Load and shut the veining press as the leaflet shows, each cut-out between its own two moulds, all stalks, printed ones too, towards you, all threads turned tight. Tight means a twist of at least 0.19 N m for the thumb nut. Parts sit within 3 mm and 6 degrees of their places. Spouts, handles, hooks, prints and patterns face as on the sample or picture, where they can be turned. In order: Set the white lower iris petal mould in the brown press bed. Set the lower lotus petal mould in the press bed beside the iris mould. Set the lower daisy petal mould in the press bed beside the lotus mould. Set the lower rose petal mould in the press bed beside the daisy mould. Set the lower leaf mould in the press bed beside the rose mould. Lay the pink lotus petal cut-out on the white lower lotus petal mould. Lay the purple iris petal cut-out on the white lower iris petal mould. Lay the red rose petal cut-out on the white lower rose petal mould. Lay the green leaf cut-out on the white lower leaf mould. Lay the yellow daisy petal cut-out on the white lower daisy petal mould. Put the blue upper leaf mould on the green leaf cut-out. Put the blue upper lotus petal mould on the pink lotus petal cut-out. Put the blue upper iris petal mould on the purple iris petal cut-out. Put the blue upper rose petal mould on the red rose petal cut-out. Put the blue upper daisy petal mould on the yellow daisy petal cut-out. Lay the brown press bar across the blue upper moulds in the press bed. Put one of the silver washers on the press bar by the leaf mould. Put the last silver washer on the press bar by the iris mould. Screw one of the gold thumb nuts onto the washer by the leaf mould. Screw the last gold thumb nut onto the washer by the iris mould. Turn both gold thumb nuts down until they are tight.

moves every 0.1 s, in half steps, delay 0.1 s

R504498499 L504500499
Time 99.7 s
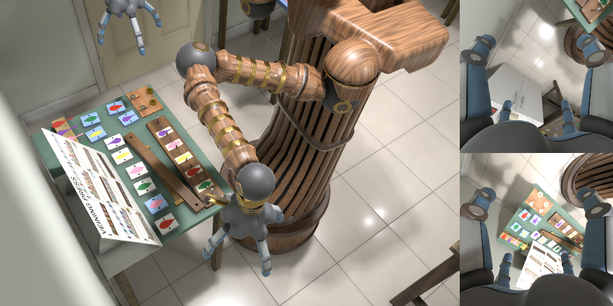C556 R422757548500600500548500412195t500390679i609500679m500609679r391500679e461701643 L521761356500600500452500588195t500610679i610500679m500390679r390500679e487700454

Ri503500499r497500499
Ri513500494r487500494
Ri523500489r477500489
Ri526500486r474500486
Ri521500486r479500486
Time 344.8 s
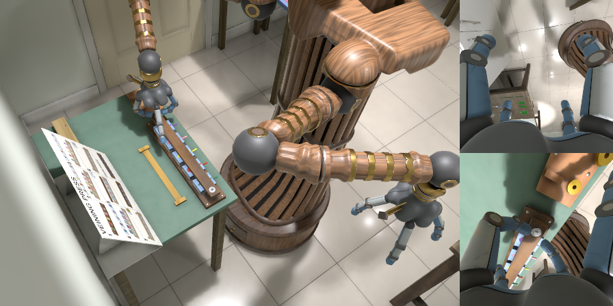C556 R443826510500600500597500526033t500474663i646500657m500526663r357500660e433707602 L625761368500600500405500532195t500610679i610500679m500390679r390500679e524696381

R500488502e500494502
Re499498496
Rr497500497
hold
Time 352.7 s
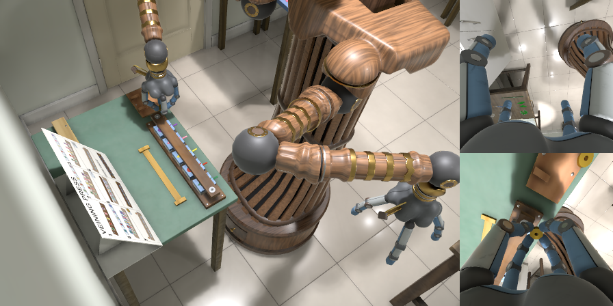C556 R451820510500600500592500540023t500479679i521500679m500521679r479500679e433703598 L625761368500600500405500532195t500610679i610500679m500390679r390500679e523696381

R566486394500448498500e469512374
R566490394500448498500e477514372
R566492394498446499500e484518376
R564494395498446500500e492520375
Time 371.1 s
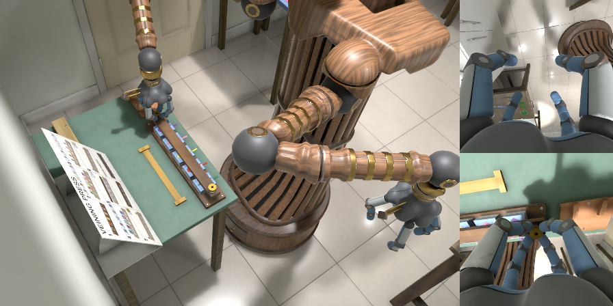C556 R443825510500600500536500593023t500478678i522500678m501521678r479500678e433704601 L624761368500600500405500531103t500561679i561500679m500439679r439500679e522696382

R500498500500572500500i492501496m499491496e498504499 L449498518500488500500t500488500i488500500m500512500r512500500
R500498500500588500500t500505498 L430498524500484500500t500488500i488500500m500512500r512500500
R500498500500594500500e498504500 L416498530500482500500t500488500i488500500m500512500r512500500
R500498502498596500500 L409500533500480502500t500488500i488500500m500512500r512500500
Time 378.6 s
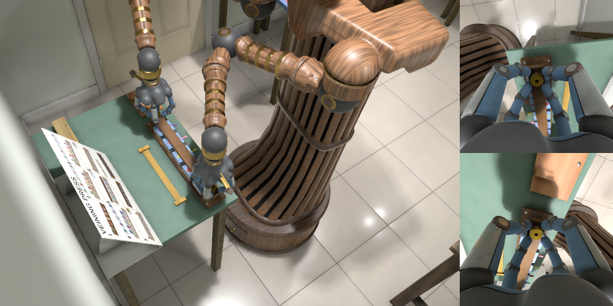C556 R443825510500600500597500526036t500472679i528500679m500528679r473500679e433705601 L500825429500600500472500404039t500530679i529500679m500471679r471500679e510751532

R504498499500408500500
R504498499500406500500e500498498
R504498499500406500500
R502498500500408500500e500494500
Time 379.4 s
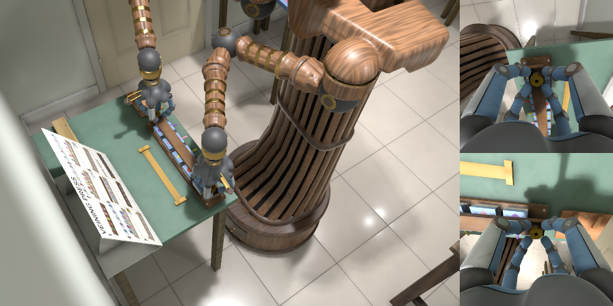C556 R443825511500600500495500600036t500472679i528500679m500528679r473500679e433703600 L500825429500600500472500404039t500530679i529500679m500471679r471500679e510751532

hold
hold
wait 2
R503498497
hold
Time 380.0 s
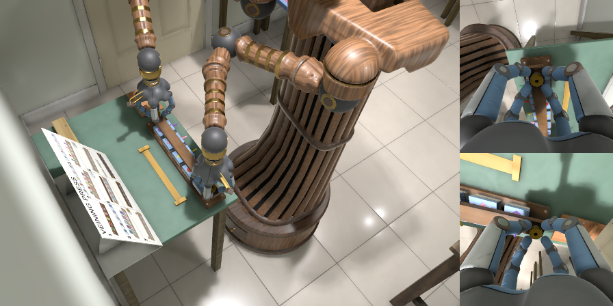C556 R443825511500600500493500600036t500472679i528500679m500528679r473500679e433703600 L500825429500600500472500404039t500530679i529500679m500471679r471500679e510751532

R503498497
hold
hold
R504498499498502500500t500503500i498500500m500497500r504500500 L502500500498502500500t500498500i498500500m500502500r502500500
R504498499498506500500t500505500i495500500m500495500r506500500 L502500500498506500500t500496500i495500500m500505500r505500500
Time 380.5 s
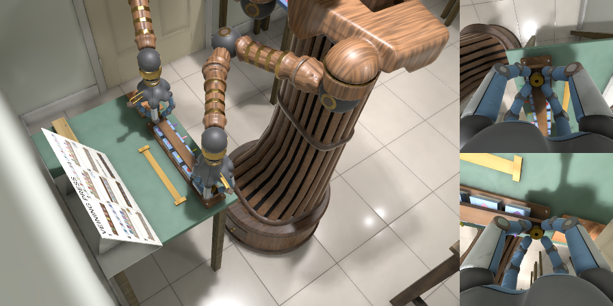C556 R443825510500600500493500600036t500472679i528500679m500528679r473500679e433703600 L500825429500600500472500404039t500530679i529500679m500471679r471500679e510751532

R502498501500516502500t500505500m500495500r506500500 L502498500500516500500t500496500
R502498500500530502500t500505500i495500500m500494500r506500499 L502498500500530500500t500496500i495500500m500505500r505500500
R502498500500556500500t500503500i495500500m500494500r502500499e500504500 L502500500500558500500t500496500i495500500m500505500r505500500
R502500500500580500500t500502499i498500499m500497498r504500498 L502500500500584502500t500496500i495500500m500505500r505500500
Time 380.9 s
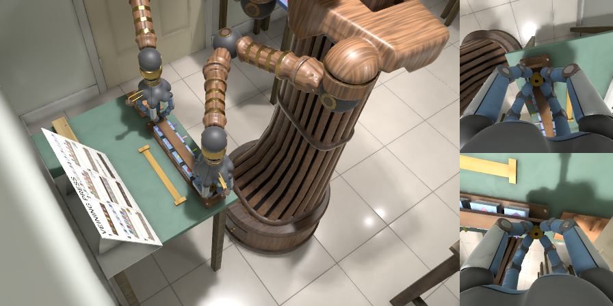C556 R443825510500600500511500599026t500478680i523500679m500523680r478500680e433703600 L499825429500600499455500411029t500525679i524500679m500476679r476500679e511754532

R502500500500590500500t500506497i492500496m500492495r510500495e499508502 L502500500500596502500t500496500i495500500m500505500r505500500
R502500500500594500500t500510495i488500493m500487492r516500492 L502498500500598500500t500501500i499500499m500501499r502500499
R502498500500594500500t500510494i486500492m500485492r517500491e499508502 L504500499500598500500t500497498i493501496m500507496r507500496
R502498500500592500500e499504496 L502500500502598500500t500493496i488501493m500512493r512499493
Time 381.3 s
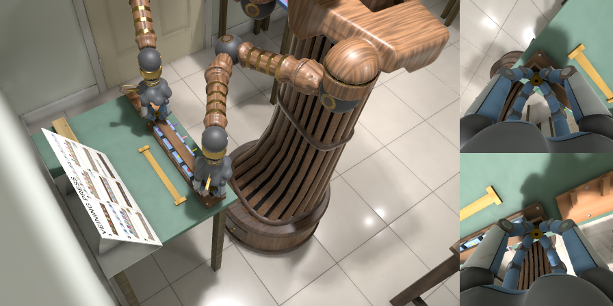C556 R443825510500600500571500570023t500479679i521500678m500521679r479500679e433705601 L499825429500600499407500462025t500523679i522499679m500478679r478501680e514763532

R504498499500592500500 L502498500502598500500t500490495i484501492m500515492r515499492
R504496499500594500500e500508498 L502498500500596500500
R504498499500594500500 L502498500500596502500
R502498500500592500500e499510502 L502498500502598501500
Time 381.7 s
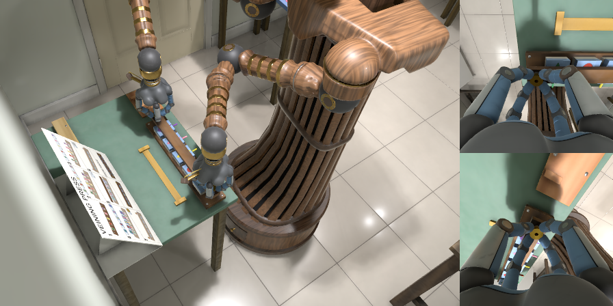C556 R443825510500600500600500507023t500479678i521500678m500521678r479500679e433706601 L499825429500600499406501534022t500521678i521500679m500480678r480500678e516772530

R502496500500592500500 L502498500502598500500i485501492
R502498500502594500500e498506499 L502498500500598500500
R504498499500594500500 L502498500500598502500
R504496499500594500500e499508502 L502498500502596501500e510540483
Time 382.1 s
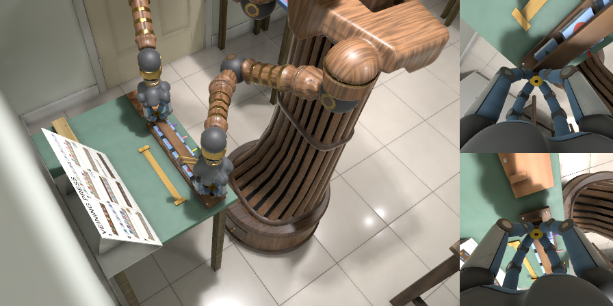C556 R443825510500600500580500441023t500479678i521500678m500521678r479500679e433708602 L499825429500600500454500589022t500521678i521499679m500480678r479500679e520783527

R504496499500592500500 L502498500500596500500
R502498500500592500500e500508498 L502498500500598500500
R502496500500594500500 L504498499502598500500
R504496499500592500500e499510502 L504498499502596500500e510532479
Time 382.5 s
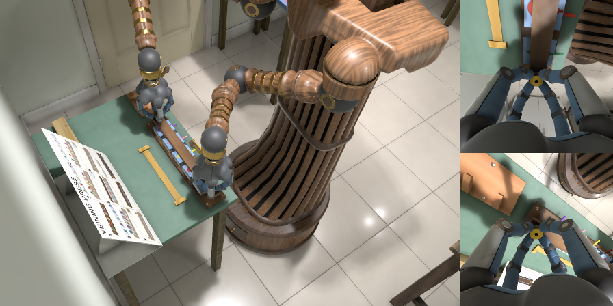C556 R443825510500600500523500403023t500479678i521500678m500521678r479499679e433709603 L499825429500600500526500597022t500521678i521499679m500480678r479500679e523793522

R504498499500590500500 L502498500500594500500e504510491
R502498500500590500500 L504498501500594500500e500500498
R502496500500590500500 L504498501500594500500m501514493r514498492e498498499
R504496499500588500500 L502498500502592500500e496498499
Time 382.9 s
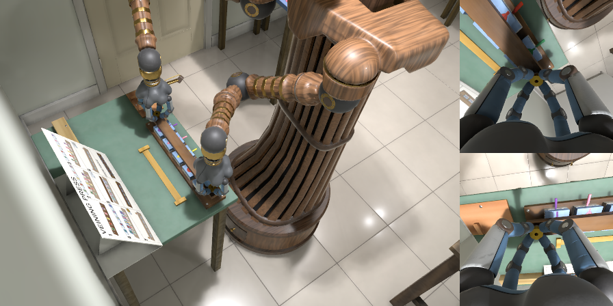C556 R443826510500600500456500410023t500479678i521500678m500521678r479499679e433711604 L499826429500600500583500555022t500521678i521499679m500479678r479500679e524795522

R504498499500588500500 L502498500500592500500e498498499
R504498499500590500500 L504498499500594500500e498498500
R502496500500590500500 L504498499500594500500e498498499
R502496500500588500500i487498493r515501492 L504498499500592500500e498500499
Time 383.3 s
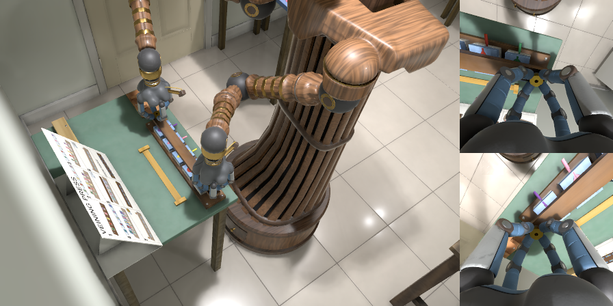C556 R443826510500600500409500458023t500479678i521500678m500521678r479500679e432713604 L499826429500600500599500488022t500521678i521500679m500480678r479500678e524795521

R504498499500588500500 L504498499500592500500e500500500
R504498499498590500500 L504498499500594500500e500500500
R504496499500590500500 L504498499500594500500e498498500
R504496499500588500500 L504498499500592500500e498500500
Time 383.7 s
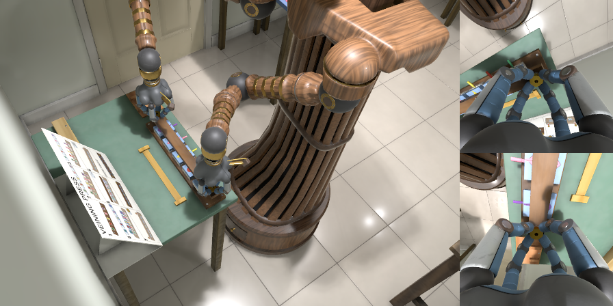C556 R443826510500600500403500524023t500479678i521500678m500521678r479500679e433715606 L499826429500600500568500426022t500521678i521500679m500480678r479500678e524795521

R502498500500588500500 L502498500500592500500e500500500
R502496500500590500500 L504498499500568500500e500500500
R504496499500592502500 L504498499500532500500
R504498499500576502500e499512504
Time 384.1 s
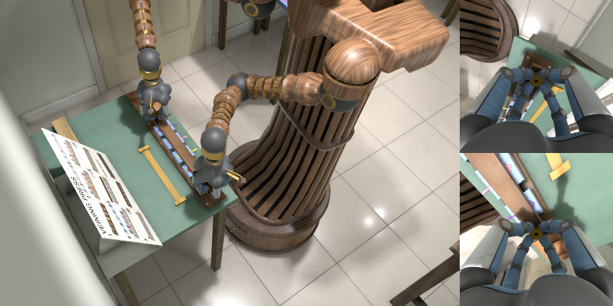C556 R443826510500600500439500580023t500479678i521500678m500521678r479500679e432718607 L499826429500600500517500402022t500521678i521500679m500480678r479500678e524795521

R502496500500538500500
hold
Rt500508497i489500495m500488494r513500494
Rt500506497i492500496m500491495r511500495
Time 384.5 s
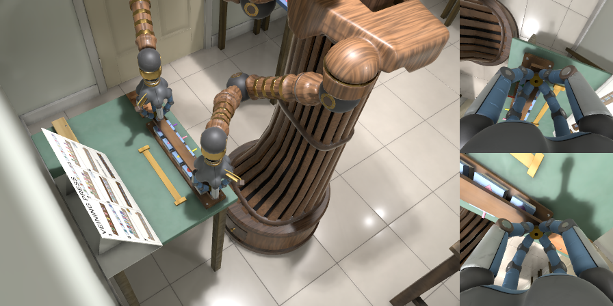C556 R443826510500600500462500592023t500479679i521500678m500521678r479500679e432718607 L499826429500600500516500401021t500521678i521500679m500480678r479500678e525795521

hold
Rt500505497i493500496m500492496r509500495 Lt500494497i488501494m501512494r511500495
Rt500502499i497500499m500497499r504500498 L504498499500496500500t500498499i495500498m500505498r504500498e494488508
R503498497500496500500t500499500i501500500m500501500r499500500 L504498499498494500500t500501500i501500500m500499500r499500500e489474515
R504498499500484500500t500499500i501500500m500501500r499500500 L504498499498484500500t500501500i501500500m500499500e482458521
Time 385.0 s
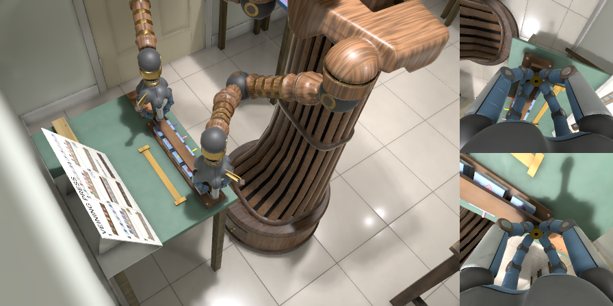C556 R443826510500600500460500592025t500478679i522500679m500522679r478499679e432718607 L499826429500600500518500402023t500522678i521500679m500479679r478500679e524793523

R502498500500472502500t500498500i502500500m500501500r498500500 L502498500500472500500t500502500i502500500m500498500r499500500e473440527
R502498500500458502500t500498500i502500500m500502500r498500500 L502498500500456500500t500502500i502500500m500498500r498500500e471426527
R504498499500446500500t500496500i504500500m500504500r496500500 L502498500500444500500t500505500i506500500m500494500r495500500
R504498499500440500500i503500500r496500500e500494498 L502498500500438500500e487460513
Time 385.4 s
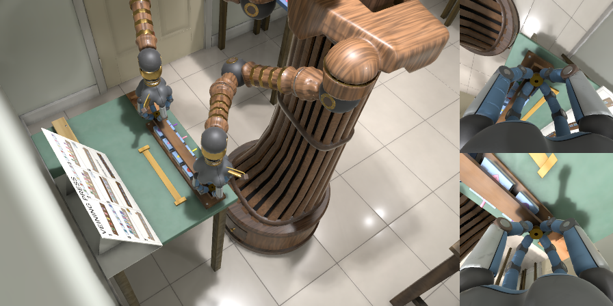C556 R443825510500600500435500576030t500475679i525500678m500525679r475499679e432717606 L499825429500600500548500412030t500525678i524500679m500475679r475499679e518779528

R502498500500430500500m500503500 L502500500500428500500r496501500
R502498500500416500500e501490496 L502500500500414500500i502500500e486458511
R502498500500410500500i501500500 L504498499498406500500t500501501
R504498499500408500500e500490492 L504498499500404500500i501500500
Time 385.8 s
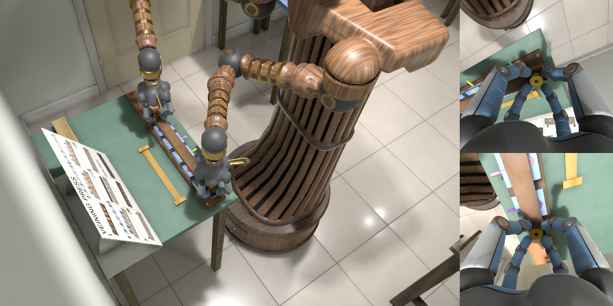C556 R443825510500600500403500525035t500473679i527500678m500527679r473499679e433715606 L500826429500600500590500457037t500528679i528500679m500472679r472500679e516771530

R504498499500406500500 L502498500500402500500
R502498500500406500500e499492494 L502498500500402498500e485454506
R502498500500408500500 L502498500500404500500
R501498498500408500500e499492494 L502500500500404500500
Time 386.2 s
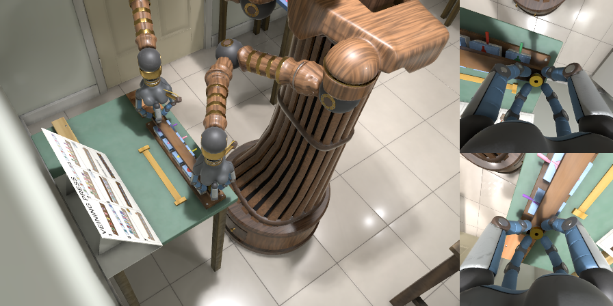C556 R443825510500600500410500456035t500473679i528500678m500527679r472499679e433713605 L499825429500600500596500529037t500529679i529500679m500472679r471500679e513761531

R501498498500406500500 L502500500500404500500
R502498500500406500500e500490492 L502498500500404500500
R504498499500408500500 L504498499500404500500
R504498499500408502500e499494494 L504498499500404500500e490460500
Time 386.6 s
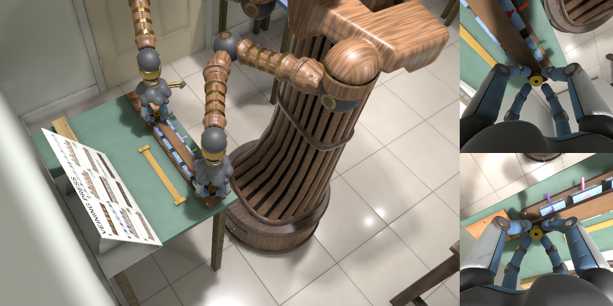C556 R443825510501600500460500408035t500473679i528500678m500527679r472499679e433710603 L499826429500600500552499585037t500529679i529500679m500472679r471500679e510754532

R504498499500408502500 L502498500500402500500
R502498500500408500500e500492492 L502498500500402500500
R502498500500406500500 L502500500498404500500
R502498500500406500500 L502500500498404500500
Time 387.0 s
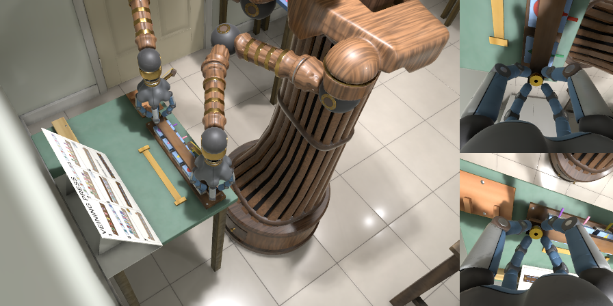C556 R443825510500600500529500404035t500473679i528500678m500527679r472499679e433709602 L499826429500600500481500598037t500529679i529500679m500472679r471500679e509746532

R504498499500408500500e499494494 L504498499500404500500e491466496
R502498500500408502500 L504498499500404500500
R502498500500406502500e500492492 L502498500500404500500
R504498499500406500500 L502500500500402500500
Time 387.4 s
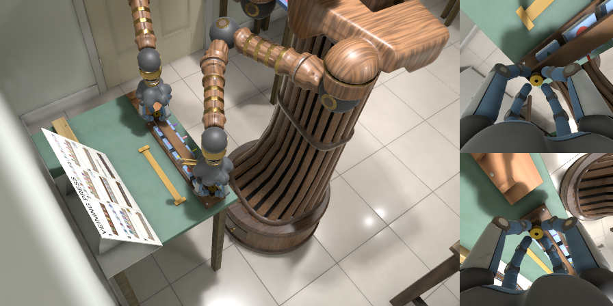C556 R443826510500600500584500446035t500473679i528500678m500527679r472499679e433707601 L499826429500600500420500560037t500529679i529500679m500472679r471500679e507739531

R504498499500408500500e500496498 L502498500500402500500e495468495
R502498500500408500500 L502498500500404500500
R502498500500408500500e500496498 L502498500498404500500
R502498500500408500500 L504500499498404500500
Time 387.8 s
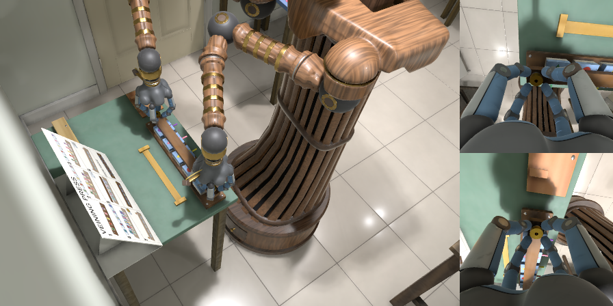C556 R443826510501600500599499514035t500473679i528500678m500527679r472499679e433706601 L499825429500600500400500491037t500529679i529500679m500472679r471500679e506733530

R502498500500406502500e501492494 L504500499500404500500e492472494
R502498500500406502500 L502500500500404500500
R504498499500408500500e500496498 L502498500500404500500
R504498499500408500500 L502498500500402500500
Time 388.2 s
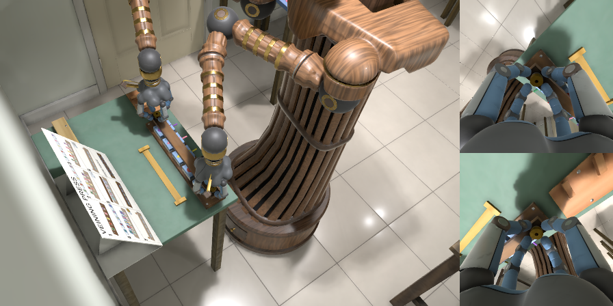C556 R443825510500600500566500575035t500473679i528500678m500527679r472499679e433704600 L499826429500600500432500427037t500529679i529500679m500472679r471500679e505727529

R502498500500406500500e500498500 L504498499500410500500
R502498500500406500500 L502500500500444500500
R502498500500410500500e500496502 L502498500
R502498500500440500500
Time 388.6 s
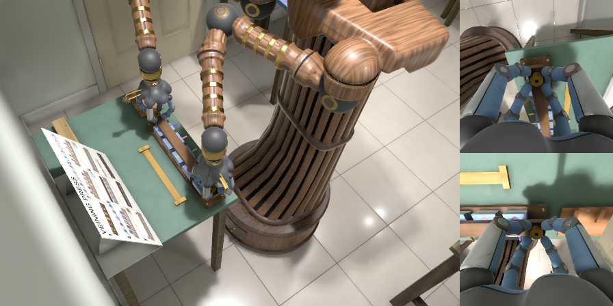C556 R443825510500600500502500600035t500473679i528500678m500527679r472499679e433703600 L499825429500600500470500405037t500529679i529500679m500472679r471500679e505724528

R502498500500476500500
hold
hold
R504498499500504500500t500502500i499500500m500498500r503501499 L502500500500502500500t500497500i498500500m500502500r502500500
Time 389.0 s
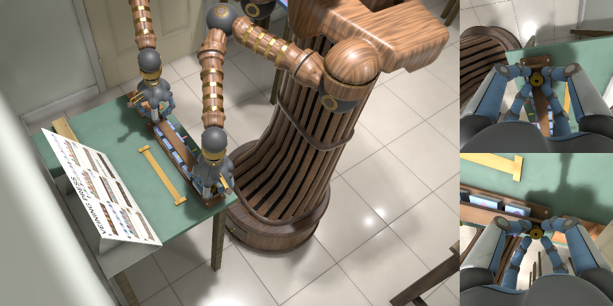C556 R443825510500600500492500600035t500473679i528500678m500527679r472499679e433703600 L499825429500600500469500405037t500529679i529500679m500472679r471500679e505724528

R504498499500508500500t500505500i496500500m500495500r506501499 L502500500500506500500t500494500i495500500m500505500r505500500
R504498499500516500500 L502500500500516500500t500494500i495500500m500505500r505500500
R502498500500530500500t500505500i496500500m500495500r505500500e500502498 L504500499500530502500t500494500i495500500m500506500r506500500
R502498500500556500500t500505500i495500500m500495500r504500500 L504500499500558502500t500494500i495500500m500506500r506500500e501512504
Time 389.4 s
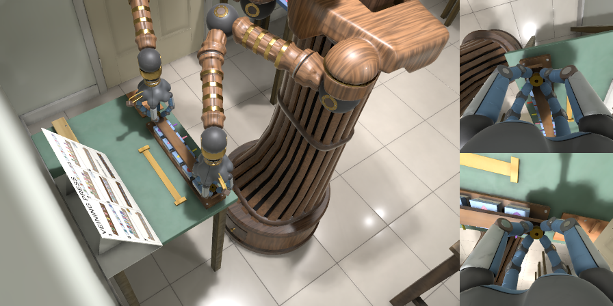C556 R443825510500600500505500600026t500478679i524500679m500523679r478500679e433703600 L499826429500600500457500410026t500522680i524500679m500477679r476500679e505725528

R502498500500580502500t500501500m500494500r500499500 L502498500500584500500t500499500i495500500m500506500r506500500
R502500500500592502500t500499499i498500500m500500499e497508503 L502498501500594500500t500500499i494500500m500501499r501499499
R502500500500594500500t500505497i495500497m500493496r507500497 L502500500500596500500t500495497i497500498m500505497r505499497
R503500497500594500500t500510496i490500495m499489494r513500494e497508503 L504502499500598500500t500490496i491500495m500510495r510499495
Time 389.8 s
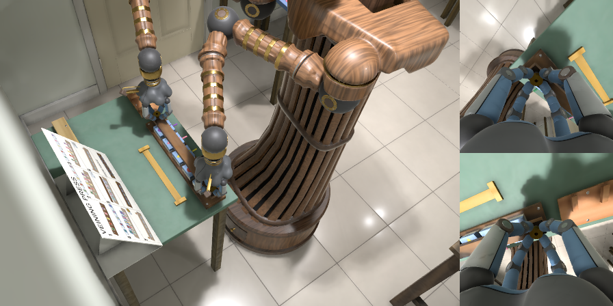C556 R443825510500600500565500576024t500478679i521500679m501522679r478500679e433704600 L499825429500600500410500456024t500522680i521500680m500478680r478501680e506730529

R504500499500594500500t500512495i487500493m499484492r517500492 L502500500500598500500t500487494i486501491m500516492r515499492
R504498499500592500500i487500493e499506502 L504500499500596500500t500487494i484501491m500517491r516500492e502524501
R504498499500592500500m498484492 L504500499500596502500
R504498499500594500500r515499492e500508498 L504498499500598502500
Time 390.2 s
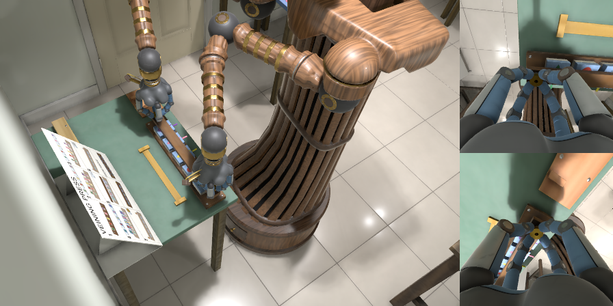C556 R443826510500600500599500516021t500480679i521500678m501521679r480501679e433706601 L499826429500600500404500528021t500520679i521499679m500479679r480500679e507736531

R504498499500594500500i487501493 L504498499500598500500
R504498499500592500500e498510500 L504498499500596500500e502528501
R504498499500592500500 L502498500500596500500
R504498499500594500500e499512502 L504500499500598500500
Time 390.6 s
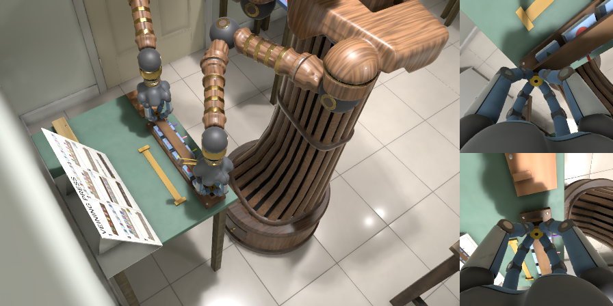C556 R443826510500600500586500448021t500480679i521500678m501521679r480500679e433707602 L499826429500600500447500585021t500520680i521499679m500479679r480501679e508742532

R504498499500594500500 L504498499500598500500
R504498499500594500500e498508500 L502498500500596500500e504528499
R504498499500592500500 L502500500500596500500
R504498499500592500500e499512504 L502500500500596500500
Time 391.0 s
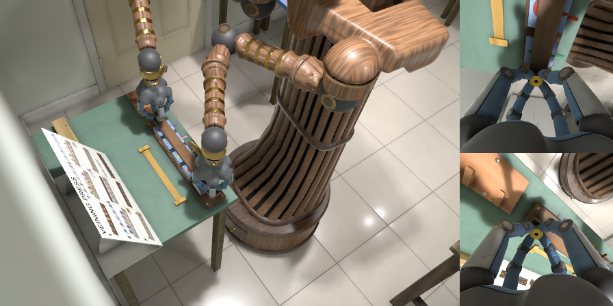C556 R443826510500600500531500405021t500480679i521500678m501521679r480500679e433709602 L499826429500600500518500598021t500520679i521499679m499479679r480500679e510750532

R502498500500594498500e500510502 L502498500500598500500
R502498500500594498500 L502498500502598500500
R502498500500594500500e499512504 L502498500502596500500e505532495
R504498499500592500500 L502498500500596500500
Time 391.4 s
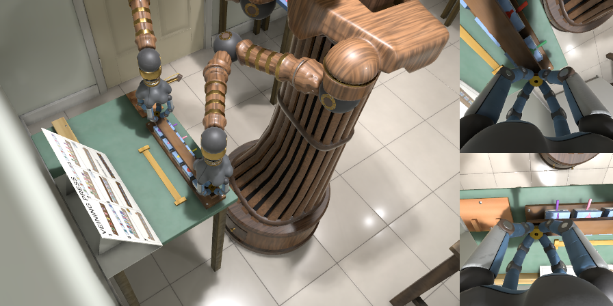C556 R443826510500600500462500408021t500480679i521500678m501521679r480500679e433711603 L499826429501600500579499561021t500520680i521499679m499479679r479501679e512758532

R504498499500592500500m497485492e499512506 L502500500500598502500i485502492m502517492
R502498500500594500500 L502498500500598502500
R501498498500594500500e499510504 L502498500500596500500e509536494
R501498498500592500500 L502500500500596500500
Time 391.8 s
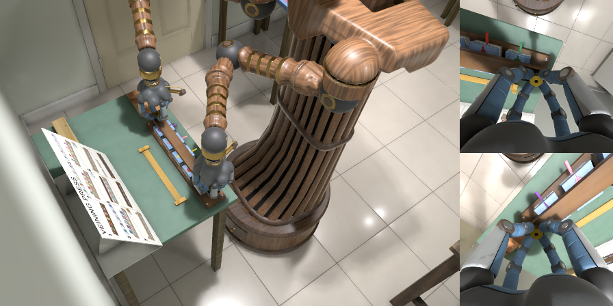C556 R443826510501600500411501455021t500480679i521500678m500521679r479500679e432713604 L499826429500600500600500492021t500520680i521500679m500479680r480501679e514766531

R502498500500592500500e499512506 L502500500500596500500
R502498500500594500500 L502498500500598500500
R502498500500594502500e499512504 L504500499500598500500e512542489
R502498500500594502500 L504500499502596500500
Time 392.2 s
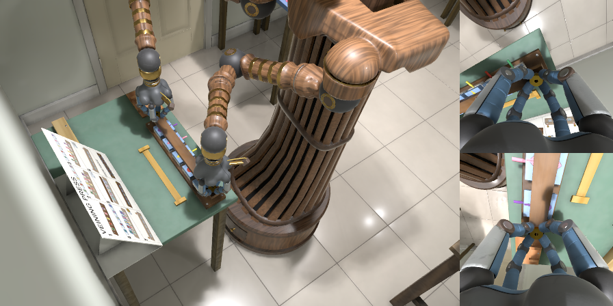C556 R443826510500600500403500523021t500480679i521500678m500521679r479500679e432715605 L499826429500600499568499427021t500520680i521500679m500479680r480501679e518776529

R502498500500592500500e500512508 L504498499502596500500
R502498500498592500500 L502500500500584500500
R504498499500594502500e499512506 L504500499500548502500
R504498499500588500500
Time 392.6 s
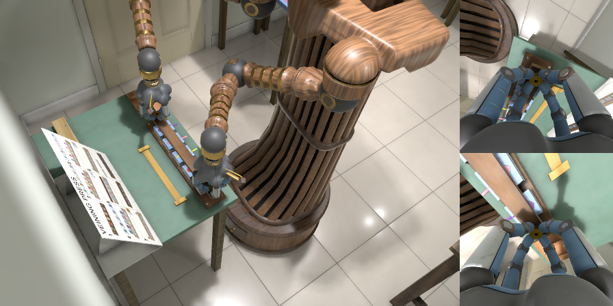C556 R443826510500600500441500581021t500480679i521500678m500521679r479500679e432718607 L499826429500600500517500402021t500520680i521500679m500480680r480501679e520784527

R502498500500554500500
L502498501500500500500m500517490
Lt500491495i489501494m500512493r510500495
Lt500490495i488501493m500513493r511500494
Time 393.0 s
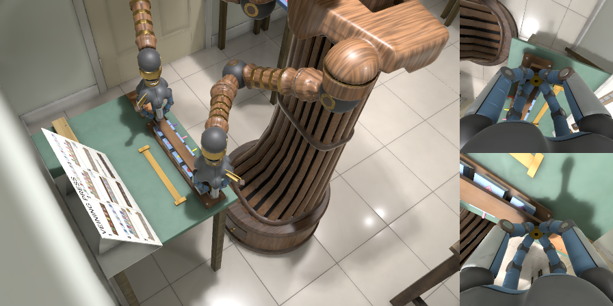C556 R443826510500600500462500592021t500480679i521500678m500521679r479500679e433720607 L499826429500600500516500401021t500521680i521500679m500479679r479501679e520784527

Rt500508496i491499495m498489494r512500494 L504498499500498500500t500492496i490501495m500510495r509500496
R504498499500498500500t500503498i497500498m499496498r504500498 L504498499500496500500t500497499i497500499m500504499r503500499e493482504
R504498499500494500500t500499500i501500500m500501500r499500500 L502498500500492500500t500501500i501500500m500499500r499500500e486466509
R504498499500484502500t500499500i501500500m500501500r499500500e499492494 L502500500500484500500t500501500i501500500e481450515
R502498500500472502500t500498500i502500500m500502500r498500500 L504500499500472500500t500502499i501500499m500499499r498500499e477434518
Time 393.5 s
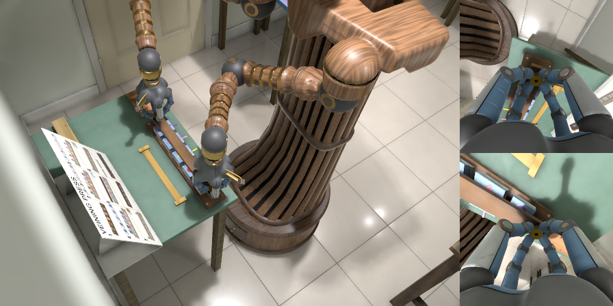C556 R443826510500600500459500591024t500478679i522500678m500522679r478500679e433719607 L499826429500600500521500402024t500522680i522501679m501478680r478500680e518778529

R502498500500456500500t500498500i502500500m500502500r498500500 L504500499500454500500t500502500i502500500m500498500r498500500e475426516
R502500500500442500500t500495500i505500500m500504500r495500500 L502498500500440500500t500506500i505500500m500495500r495500500
R502498500500436500500i503500500e499494496 L502498500500434500500t500505500m499495500r494500500e487460507
R504498499500426500500r497500500 L504498499500422498500t500502499i502499500r497500500
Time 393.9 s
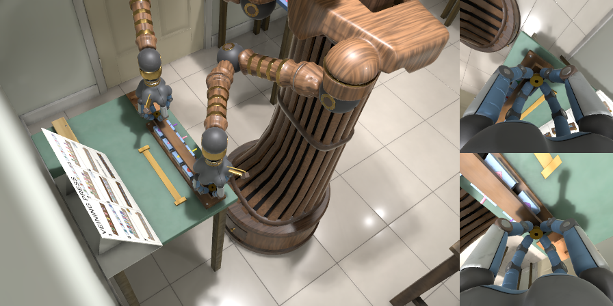C556 R443826510500600500429500570031t500474679i526501678m500525679r475500679e433717606 L499826429500600500555500417032t500527680i526501679m501475679r475500679e514765531

R504498499500414500500r499500500e499490496 L502498500500410500500m500499500
R504498499500408500500 L502500500500404500500
R502498500500408500500e500488492 L502500500500402500500
R502500500500408500500 L502500500500402500500
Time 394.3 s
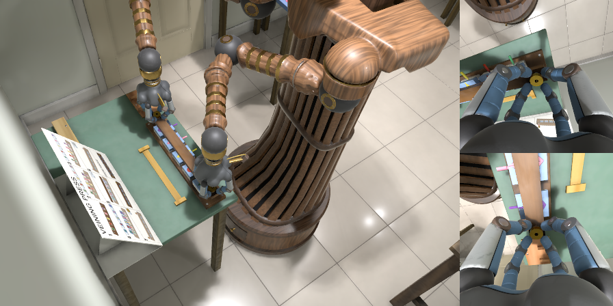C556 R443826510500600500401500513035t500473679i526501678m500527679r473500679e433714605 L500826429500600500595500470034t500527679i527500679m500473679r472500679e511757532

R502498500500408500500e499492494 L502498500500402500500e488460501
R501496498500406500500 L502498500500402500500
R501498498500406500500e499492494 L504498499500404500500
R504498499500408500500 L504498499500404500500
